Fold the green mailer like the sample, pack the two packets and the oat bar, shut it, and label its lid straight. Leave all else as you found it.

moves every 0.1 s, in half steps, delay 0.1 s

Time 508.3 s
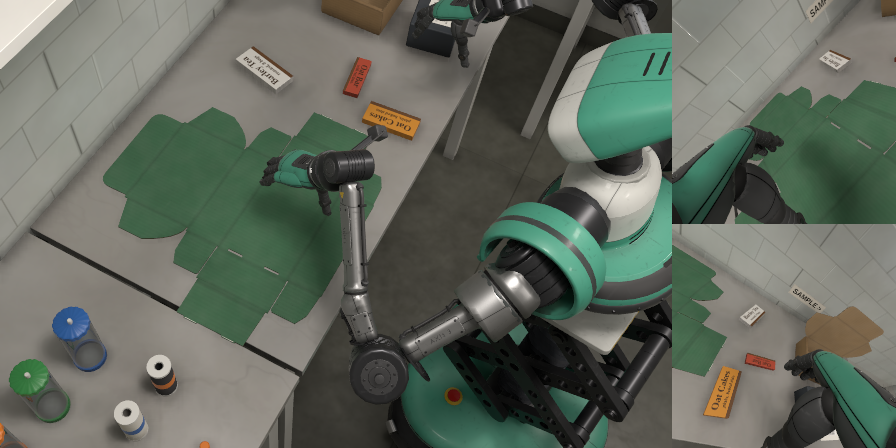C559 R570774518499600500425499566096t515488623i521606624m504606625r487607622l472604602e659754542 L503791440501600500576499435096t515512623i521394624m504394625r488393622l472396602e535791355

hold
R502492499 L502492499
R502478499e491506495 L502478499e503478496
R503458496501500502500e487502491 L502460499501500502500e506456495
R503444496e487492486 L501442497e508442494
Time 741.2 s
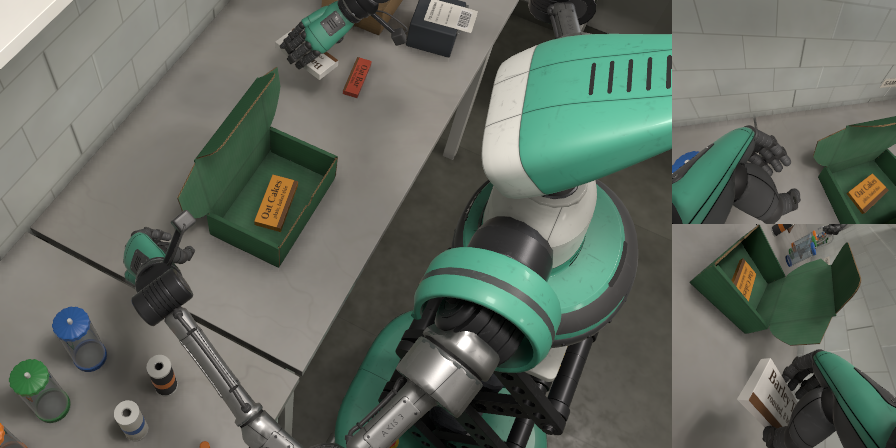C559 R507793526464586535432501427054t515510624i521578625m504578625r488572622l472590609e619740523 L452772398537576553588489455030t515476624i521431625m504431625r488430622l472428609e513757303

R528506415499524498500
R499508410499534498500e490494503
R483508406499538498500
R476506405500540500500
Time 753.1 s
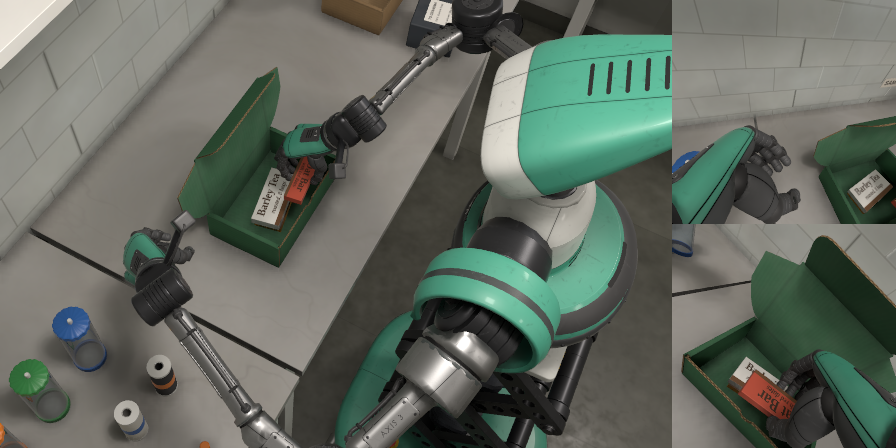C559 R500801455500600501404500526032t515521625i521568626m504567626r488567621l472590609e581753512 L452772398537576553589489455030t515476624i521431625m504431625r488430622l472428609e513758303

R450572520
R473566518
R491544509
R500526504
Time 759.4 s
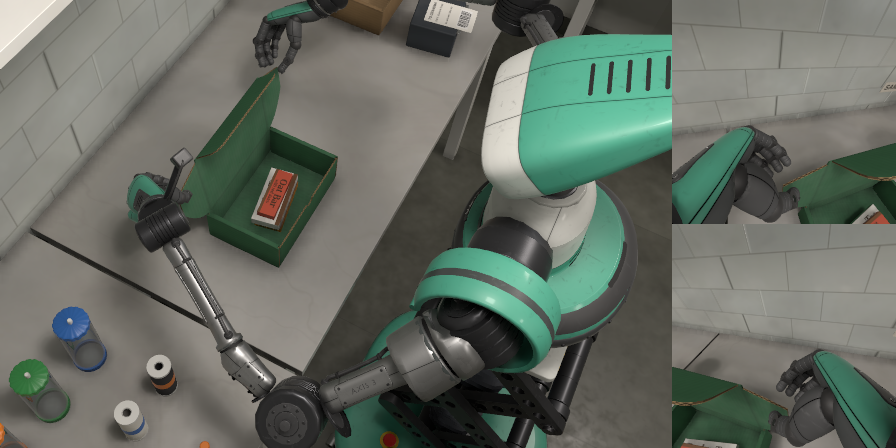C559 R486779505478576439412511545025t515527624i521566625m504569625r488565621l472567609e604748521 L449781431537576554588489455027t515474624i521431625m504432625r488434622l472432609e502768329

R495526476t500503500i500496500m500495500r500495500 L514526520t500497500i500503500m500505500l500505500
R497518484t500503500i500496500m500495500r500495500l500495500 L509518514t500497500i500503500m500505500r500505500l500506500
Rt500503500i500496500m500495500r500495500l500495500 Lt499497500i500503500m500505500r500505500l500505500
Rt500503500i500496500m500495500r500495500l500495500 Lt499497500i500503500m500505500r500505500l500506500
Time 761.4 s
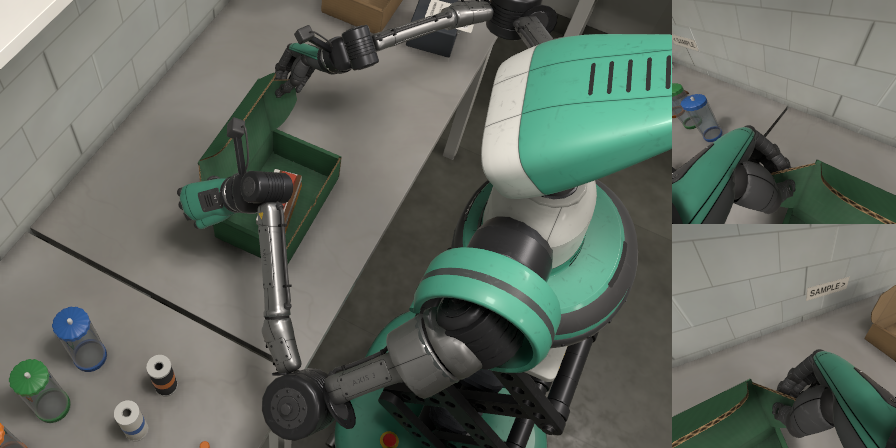C559 R490784495447581474472512595000t515538623i521551625m504552625r487552621l473550609e600749520 L459785434490581558593488533000t514463624i520450624m504449626r487446622l471451609e505776337

R498498468496536497500i499489495m500495498r500499500 L523500520500464496500i499508497r501503499
R489500459494536496500 L524502531501462493500i499509496e497504572
R482502453492534497500 L524502541503466492500
R484502461495522498500i498489495m500497499r500499500 L520502537504478494500
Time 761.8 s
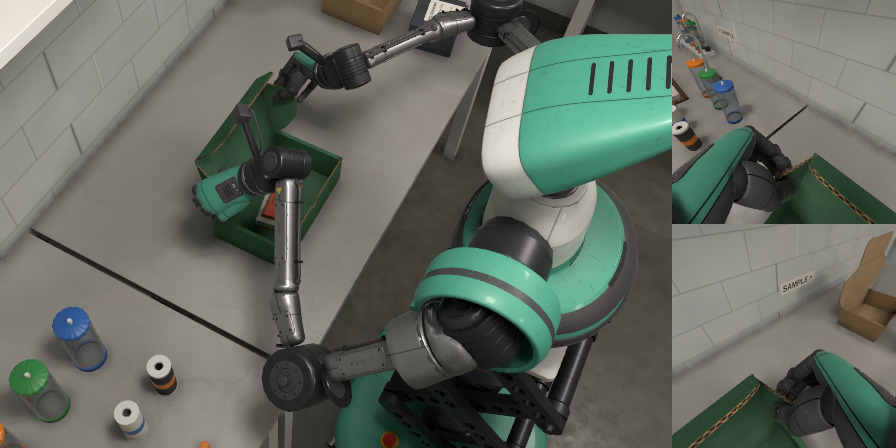C559 R490783491443581487498515599000t516538623i522553625m504550624r488550621l472549609e589752516 L463785437477581554581485556000t516462624i521448625m505450625r488450621l473451609e504778349

L514504524
Lt500483493i498511495m500508496l499500500
Ri500485495m501493497r500499500
hold
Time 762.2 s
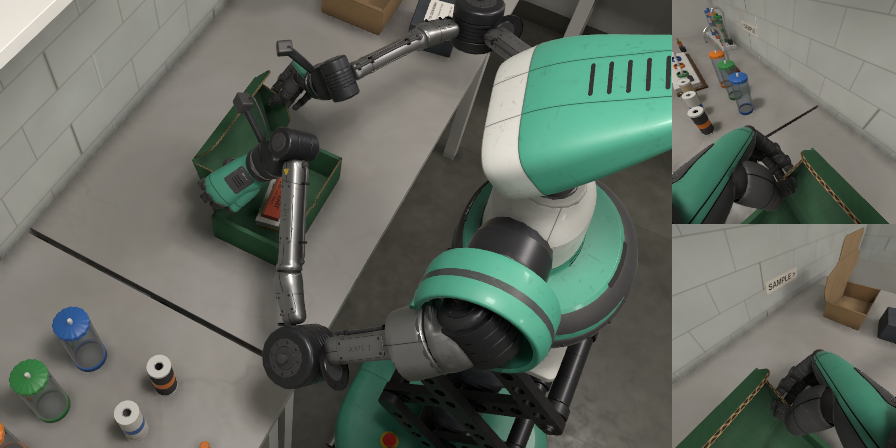C559 R488783488442581493510515598000t518540623i520557626m503553626r488550621l472549609e583753513 L464785440472581552573484566000t518461624i521445626m504447626r488451621l473451609e504778355

hold
hold
R493504486
Rt499507497i499492497m501496498 Lt500492497i500506498m500505498
Rt500499500i500499500m500499500 Lt499500500i500501500m500501500
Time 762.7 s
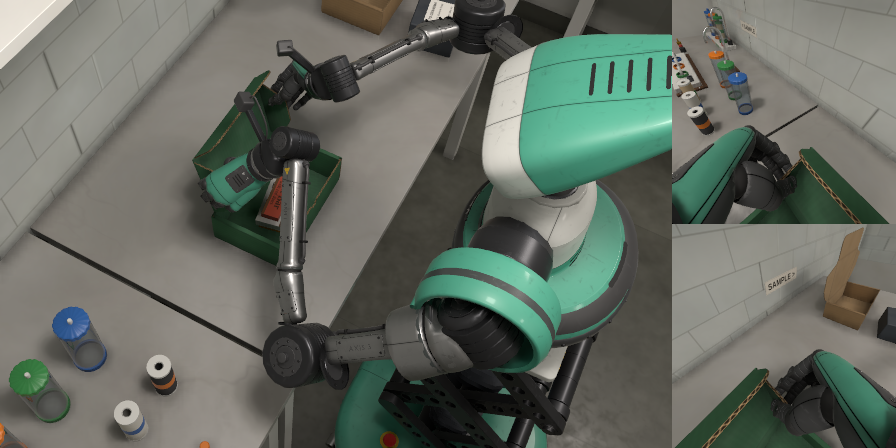C559 R489783488442581493511516598000t519540623i522558627m504554626r488549621l472549609e583753513 L464785440472581551574484566000t518460623i521444626m504447626r488451621l472451609e504778356

Ri500501500m500501500r500501500l500501500 Lt500501500i500499500m500499500r500499500l500499500
Rt499498500i500501500m500501500r500502500l500502500 Lt500502500i500500499m500499500r500498500l500498500
Rt499498500i500500499m500502499r500503500l500503500 Lt500502500i500500499m500499499r500497500l500497500
Rt499498500i500500499m500502499r500504500l500504500 Lt499503500i500500499m500498499r500496500l500496500
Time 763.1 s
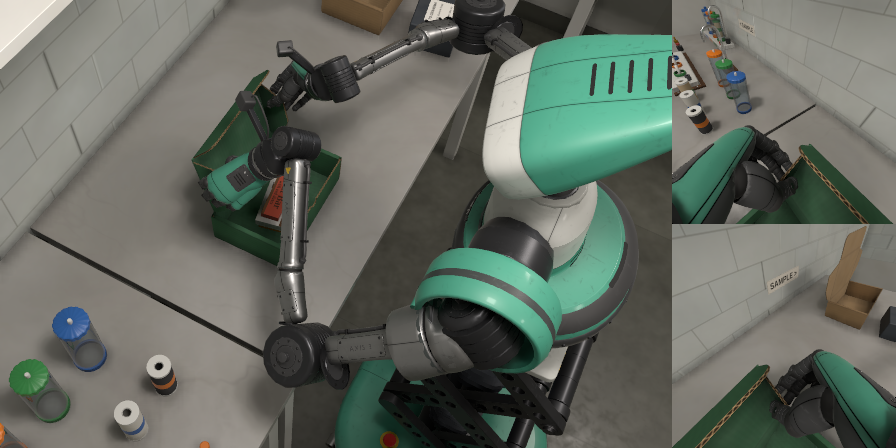C559 R488783487442581492509516598007t519538623i522562627m504556627r488550621l473550609e583753513 L465784441473580553574483565005t518462624i521439626m504444627r488449621l472450609e504778356

Rt498490501i500506499m500511499r500511500l500510500 Lt498510500i500494499m501490499r500488500l499488500
Rt497484501i499511498m500513499r500516500l500520500 Lt498515501i499488499m501483499r500484501l500480500
Rt497480501i499517497m500517500r500518501l500519501 Lt498518501i499482499m501478498r500481501l500481500
Rt498480500i499520496m500516500r500518501l500519501 Lt499519500i499479498m500477496r500482501l500480500
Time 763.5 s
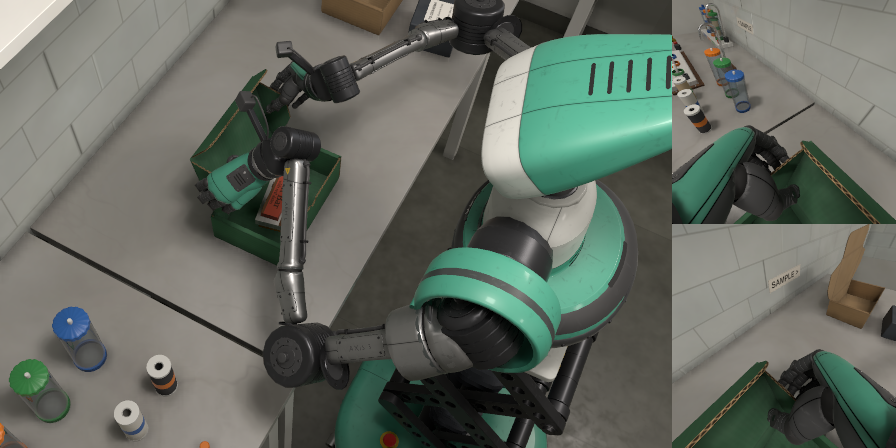C559 R488783486442581491508517598030t517525624i521572626m503568625r488564621l472566610e583753513 L465785441474581553575482564029t516474624i521429625m505430626r488435621l471434610e504778356

Rt499481500i499519498m501520500r500520501l499521499 Lt499519500i500481499m500482499r500478500l499479499
Rt499482500i500514501m501520500r500518500l500520497 Lt499519500i501486500m499486501r500480500l500483498
Ri500506502m500513500r500521498l501513496 Lt500512500i501493501r500482499l502489498
Rt500495500m500505500r500512499l501506498 Lr500493499
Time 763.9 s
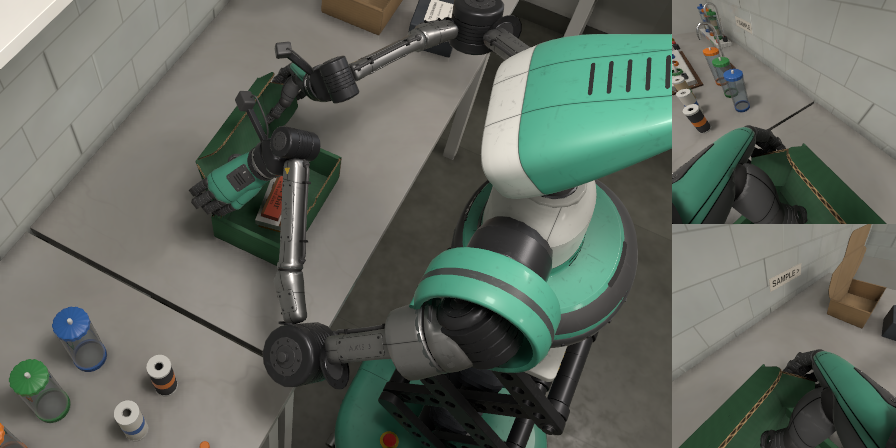C559 R488784486442581490508517598077t515502625i521595624m504592626r488589622l472592608e583753513 L465785442474581553575482564076t515498625i521406624m504407625r488408622l471410608e504778356

Rr500504500 Li500500501r500499500l501498499
Rr500498501l499503499 Ll500498499
R504500505500496500500 L497500495498504501500i500501500
R508500512502488499500e522490514 L496498487497512504500
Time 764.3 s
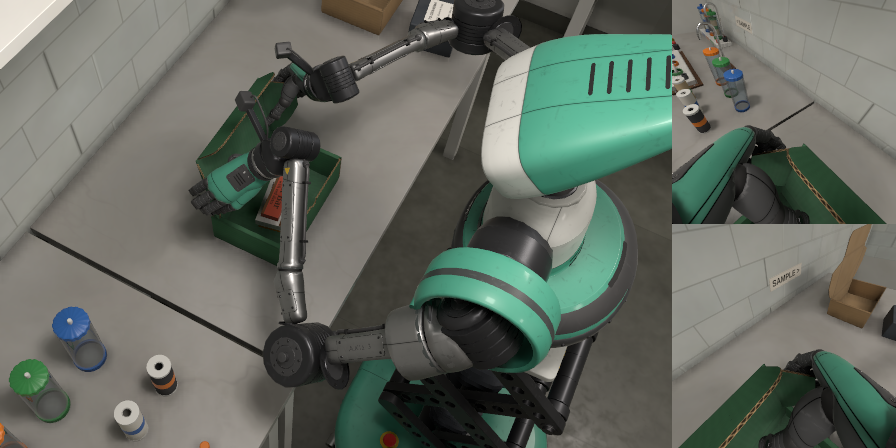C559 R488784486442581490508517598080t515499624i521594625m504595625r488596622l472595607e583753513 L465785441474581553575482564080t515501624i521405625m504406625r488405622l473407608e504778356

R514496520504482500500r500499500 L493496477497518504500l499496499
R518488523507478501500 L493488472498522505500l499497499
R528468526508474503500 L495468462496526506500
R545440534510470502500 L502440444494530512500
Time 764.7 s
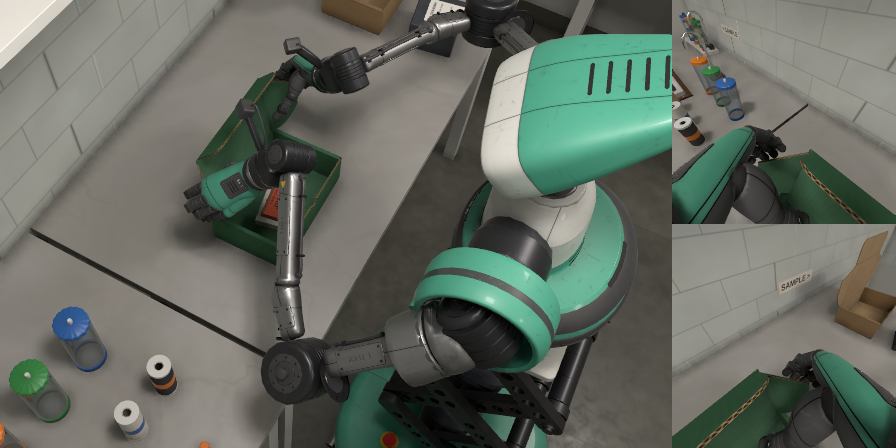C559 R491783490444582486495514599080t515499624i521594625m504595625r488595622l472596607e589751516 L464784437479581554583486554080t515501624i521406625m504406625r488405622l472404607e504778349

R551430533514466502500 L504430440494534514500e490466420
R542444522519464502500 L508446452490536516500
R525468510521464501500 L507468472488536517500
R513482505520464499500 L505484487488536517500
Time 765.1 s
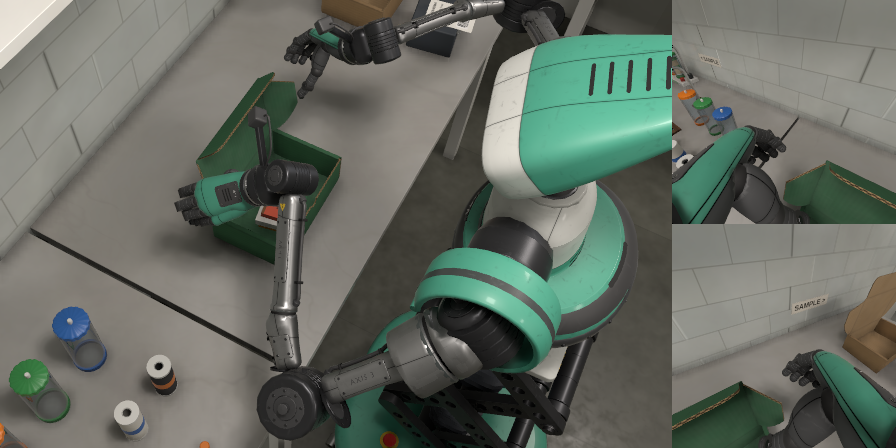C559 R499771495447583482472503596080t515499624i521594625m504594625r488595622l472596607e604745521 L465773427484582554594497533080t515501624i521406625m504405625r488405622l472404607e502772335

R508488503520464499500 L503490492488536517500
R510490502521464501500 L505490491488536517500
R512490501521464501500 L506488490488536517500
R513490498521464501500 L506488490488536517500
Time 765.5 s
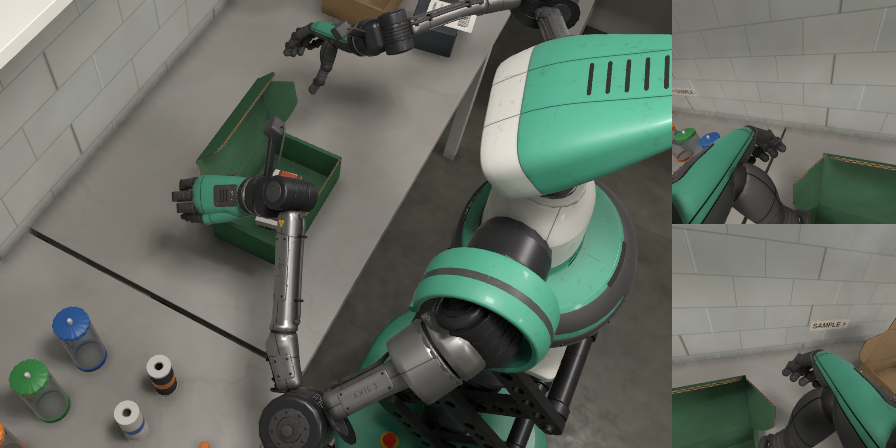C559 R501769495451585481449490586080t515499624i521594625m504594625r488595622l472596607e612743522 L466770425487585551599510509080t515501624i521406625m504405625r488405622l472404607e504769326

R511490499520464499500 L505490493488536517500
R509490500520464499500 L505490493488534517500
R509488500520464499500 L507490492488534517500
R511488499521464501500 L506490490488536517500e510468462
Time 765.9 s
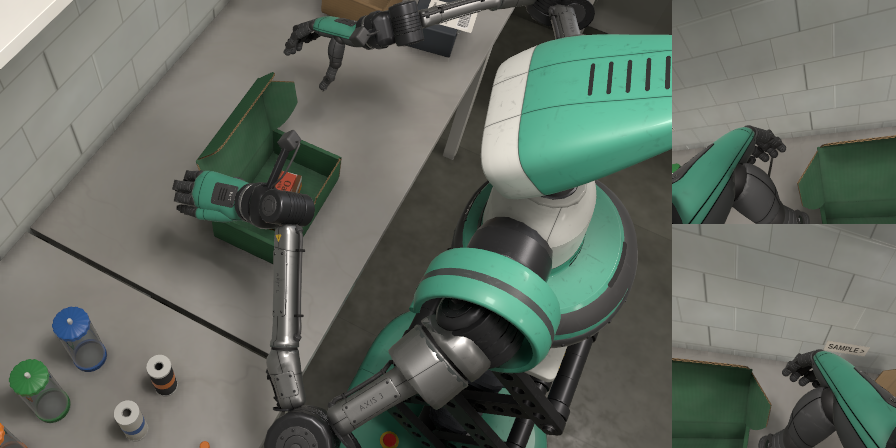C559 R504767495456588482430479568080t515499624i521594625m504595625r488595622l472596607e619741522 L467768423489588546596521483080t515501624i521406625m504405625r488405622l472404607e505765318

R509490500519464502500 L505490491488536517500
R507492501519466502500 L504490494490536516500
R502496504516466506500 L499496498494536516500
R494500505512464512500 L493500503502536517500
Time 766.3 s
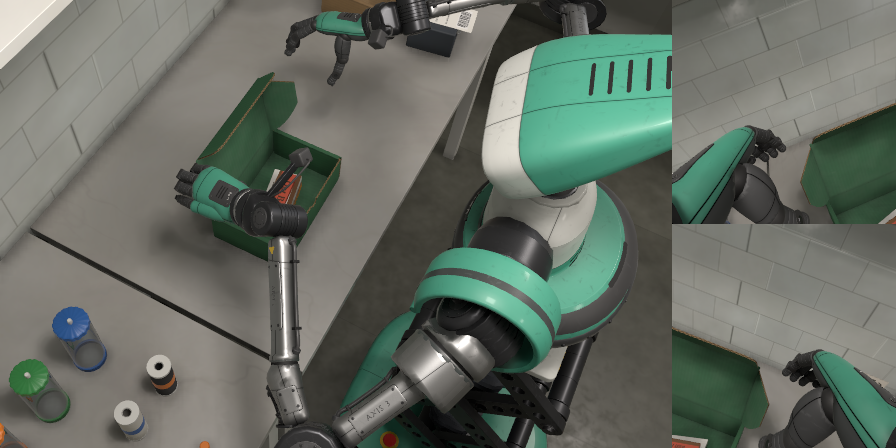C559 R506765495460590484416470546080t515499624i521594625m504594625r488595622l472596607e625740522 L468767422490590542586530458080t515501624i521406625m504405625r488405622l472404607e507760311

R487504506510462515500 L488504508506536517500
R486506502511462517500 L489504510508536516500
R487506504510464515500 L487504511508536516500
R485506505508464516500 L486506509508538516500
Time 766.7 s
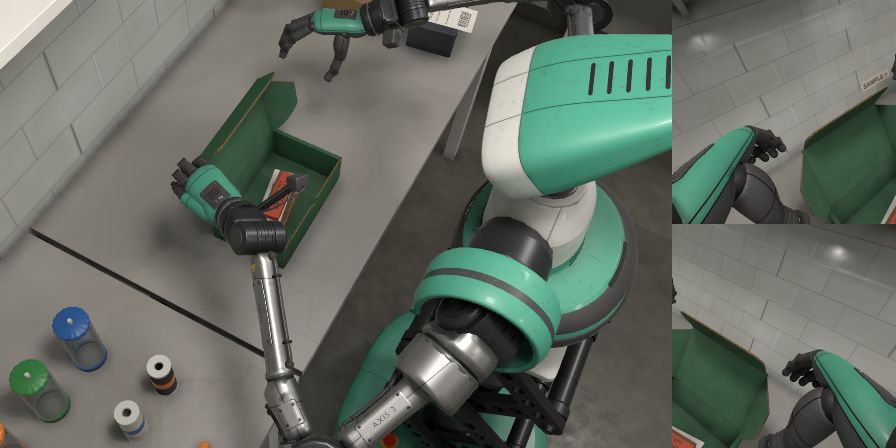C559 R503766496455587480411459520080t515499624i521594625m504595625r488595622l472596607e629739521 L466767423491587548569541440080t515501624i521406625m504405625r488405622l472404607e510757306

R485504505508462516500 L486506509509538518500
R483506506509462518500 L486504509509538518500
R485506505511464517500 L486504509509536518500
R485504505511464517500e477516502 L487504511508536516500
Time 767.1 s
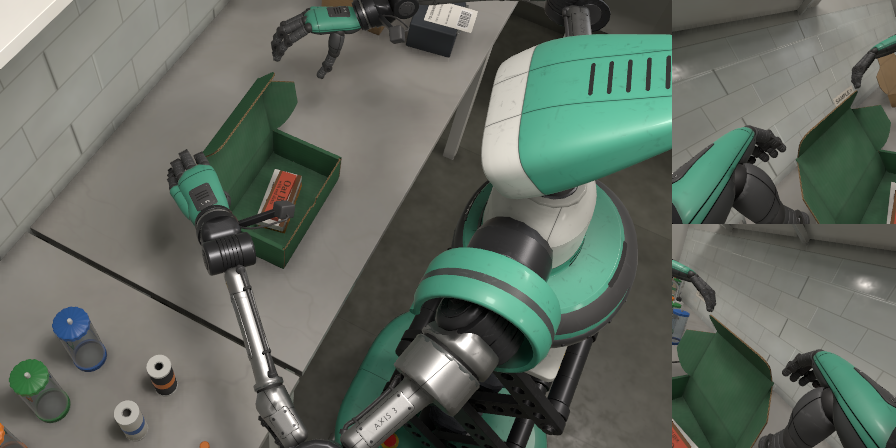C559 R499767497452583473415448492080t515499624i521594625m504595625r488595622l472596607e626742522 L463769426494583555543552426080t515501624i521406625m504405625r488405622l472404607e510756305

R485504505511462517500e468520502 L487504511508538516500
R482502504509462518500e467530500 L487504511509538518500
R484504503509462518500 L487504511509538518500
R484504503509462518500 L487504511509538518500
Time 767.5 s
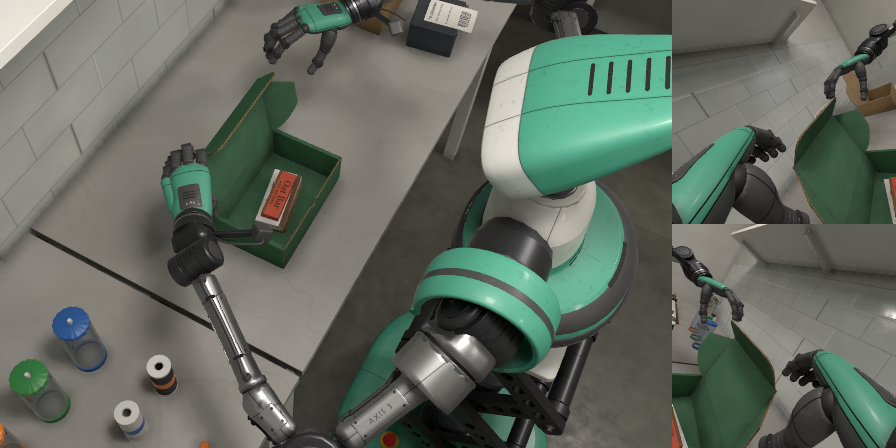C559 R496768498450580466425441471080t515499624i521594625m504595625r488595622l472596607e622745522 L461769428499580560521559422080t515501624i521406625m504405625r488405622l472404607e509761310

R479510499510466515500 L486508518508534516500
R469520491508472512500 L488520530505528515500
R469522486504480509500 L491522533503518510500
R482514491 L496514520503510505500
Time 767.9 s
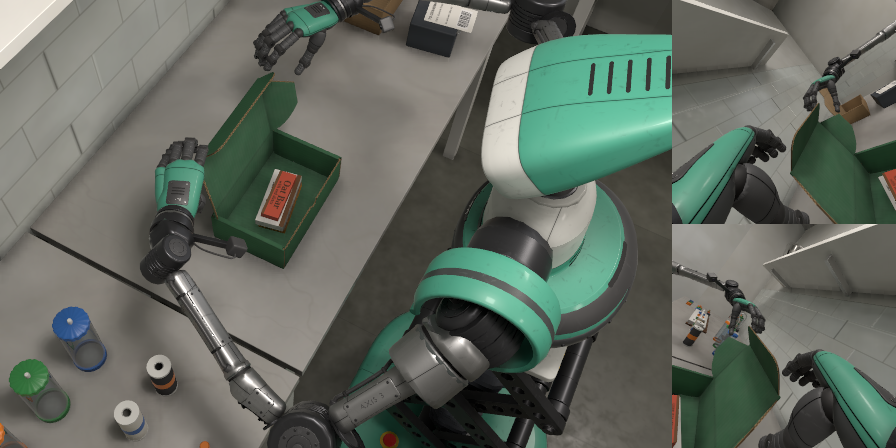C559 R491771497451577460439437452080t515499624i521594625m504595625r488595622l472596607e612752521 L459772432504577563497563423080t515501624i521406625m504405625r488405622l472404607e506769320

R496504497501498502500 L500502504501502502500
hold
hold
L500500500
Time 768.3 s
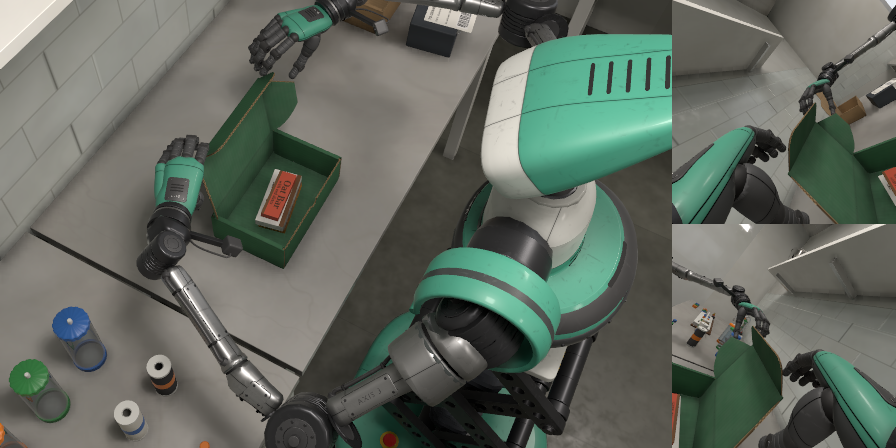C559 R490772496451577459441436451080t515499624i521594625m504595625r488595622l472596607e609754520 L458773434505577564495564423080t515501624i521406625m504405625r488405622l472404607e505770324

R498500501
L498502501
R499498503
hold
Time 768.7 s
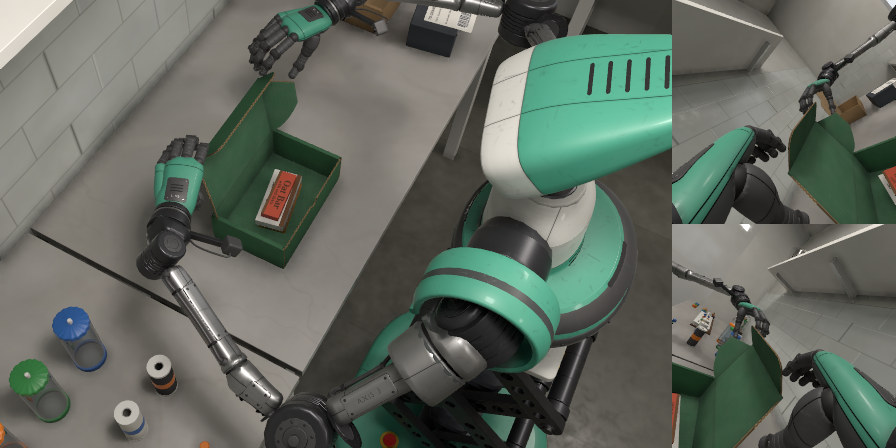C559 R490772496451577459441436451080t515499624i521594625m504595625r488595622l472596607e609754520 L458773434505577564495564423080t515501624i521406625m504405625r488405622l472404607e505770324

hold
hold
R489502483502502499500 L509502518498498501500
R480506468501504497500 L518506538498494501500
R474508455503506496500 L523508549497492499500e493496512
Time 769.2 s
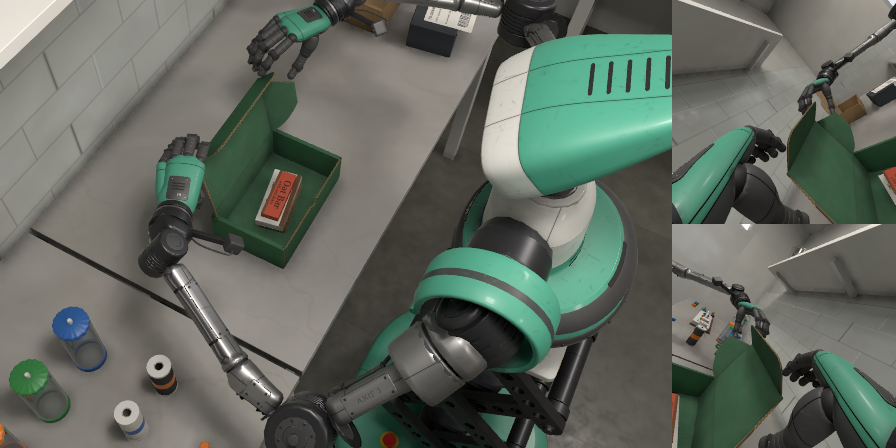C559 R489772494451577460440437451080t515499624i521594625m504595625r488595622l472596607e608754520 L459774436504578563495563423080t515501624i521406625m504405625r488405622l472404607e505770324

R476508459504506498500 L523508547497492499500
R479512457502504499500 L524510544
R488518457498498501500 L529516537501502502500t500499500
R512518461499488507500e501514497 L536518516506512504500
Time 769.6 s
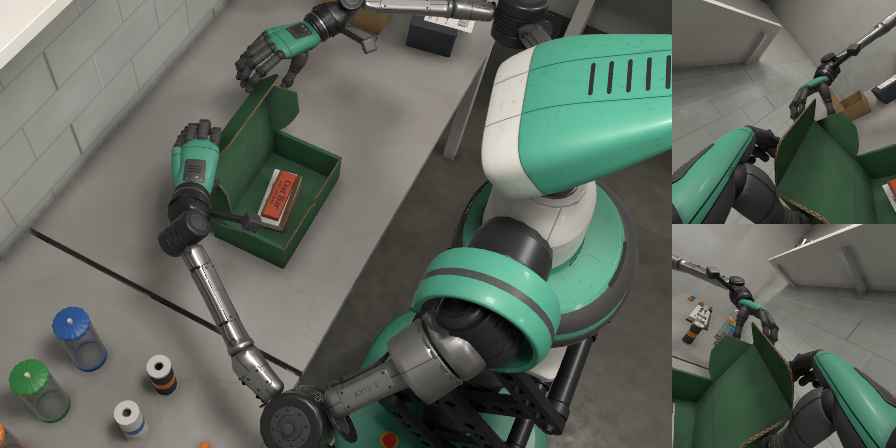C559 R484774486451579462438438452082t514498624i521594625m504595625r488595622l472596607e605755519 L464776445501579562498562421082t514503624i521406625m504405625r488405622l472404607e504770327

R536516469498478514500t501502500e516520497 L547520491512522507500t501497500
R550516474501472520500 L550520476514528511500
R554520474503470521500t502503501 L553520472514530515500t502496501
R551526473505470520500i501499501e522538490 L552526475512530516500t502496501
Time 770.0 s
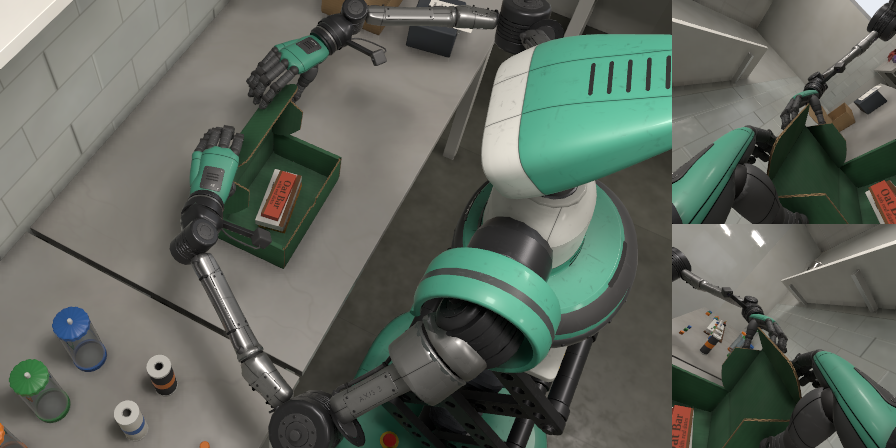C559 R491777480450574455452433443082t514497624i520595625m504595625r488595622l472596607e607758519 L473779443506574567483567427082t514502624i521405625m504405625r488405622l472404607e507775327

R550530474507470519500t503504501 L550532476511530519500t502496501
R546536476511472519500 L547536477510528520500t502496501i500501501
R544540476514474520500t502504500 L543540479507526523500t502496501e519512489
R541544476517476521500t500504501m500499500r500496500l501496502 L542544482506524526500
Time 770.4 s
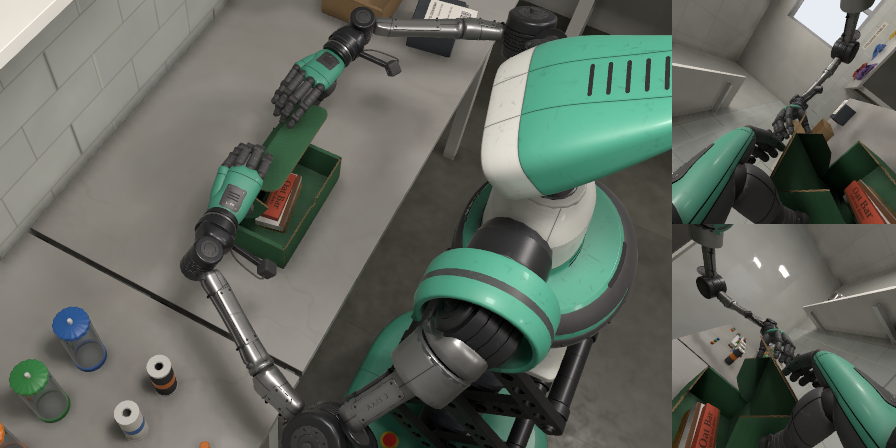C559 R501783475449571451473433432081t515499624i521595625m504595625r488595622l472596607e611764517 L482784438509571570462567437081t515501624i521404625m504405625r488405622l472404607e512780324

R538548477519478522500t500507501i500495501m500498500r500495500 L540548483505522529500i500502500
R534552479521480521500t500507501 L537554484505522529500i500503500
R530552483522482518500 L530552488502518528500
R517536489514488511500i499497500 L519536493502512517500
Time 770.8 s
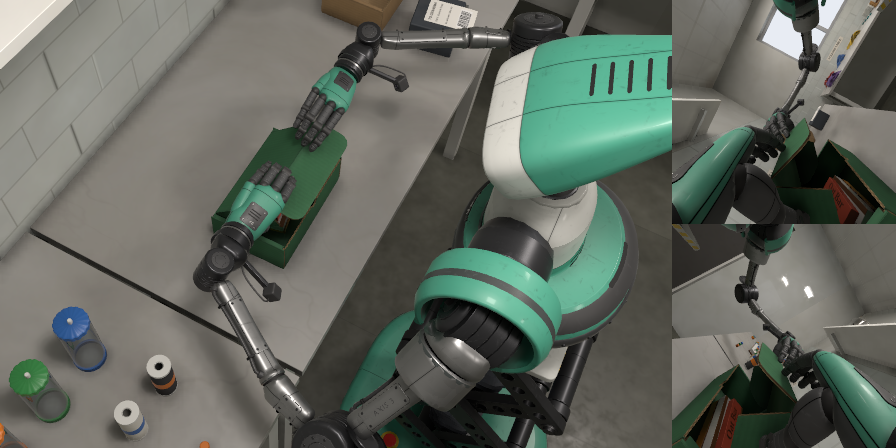C559 R508792471446570453492440420078t515500625i522594626m504593625r488590622l473592608e615766516 L490794435506570571440560446081t516501624i521405625m504405625r488405622l472404607e516782321

Ri499497500r500499500l500499501 Lt499496500
Rt500505500 L500506500501502502500i499503500
Rt500503500i500498500
Rt500502500i500499500 Lt499496501
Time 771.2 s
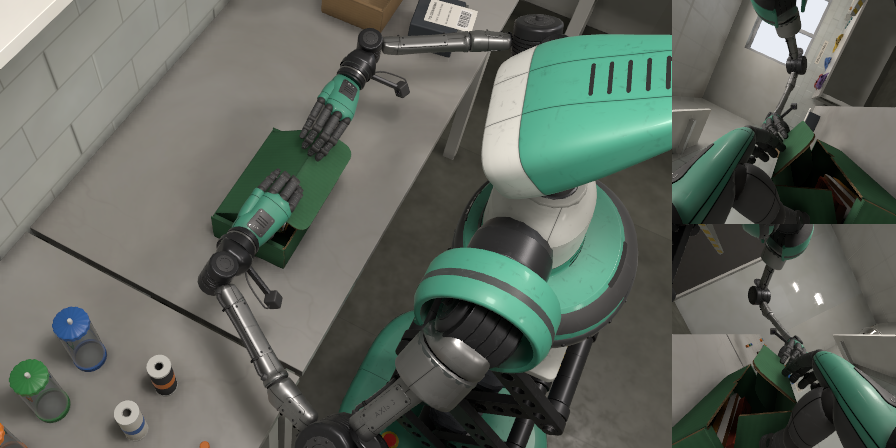C559 R510795470446570454497443418078t515500625i521594626m504593625r488589622l473590609e616767516 L492797434504570571435556449081t516501624i521405625m504405625r488405622l472404607e517783321

R501488506502502499500t500501500m500501500 Li500503501
R506464517503508496500
R508454516503516492500t500501501i499500500 Lt499496501i500504501
R504468505504524485500t500501500i500501500m500501500r500506500l499507498
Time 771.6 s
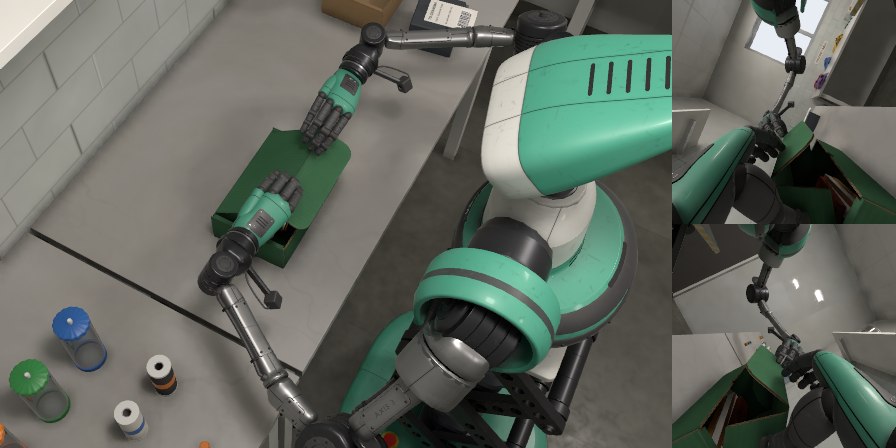C559 R511791472445571456494444417079t515499624i521593626m504593625r488589622l473589609e617765516 L492797434504570571435556449080t515500625i521404625m504405625r488405622l472404607e517783321

R499486494505530482500 Lt499496500
R495492489507534481500r500504500 Lt500497500i500503500m500501500r500505500l501504502
R495492489507534481500 Lt501493501i500504501m500503501r500506500
R495492489507534481500e512458512 Lt501494501
